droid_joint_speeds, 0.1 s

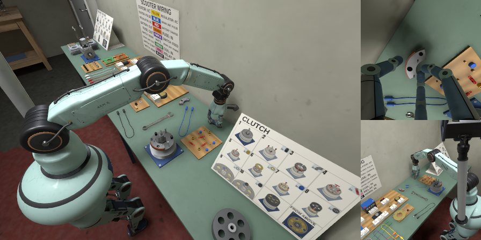R joints 12 63 49 2 61 155, 647 -145 40, 0 1 -100, -98 -21 0, 30, tips 0 -50 146, 8 5 146, -8 5 146. Torso joints 289. Base. Camera 109 -535 736, 41 55 -73, 79 -61 -2

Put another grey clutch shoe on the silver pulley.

[0.00, 0.10, -0.04, 0.00, -0.07, 0.00, 0.79, 0.000, 0.000, 0.000, 0.000, 0.000, 0.000, 0.000, 0.000, 0.000, 0.000, 0.000, 0.000, 0.00]
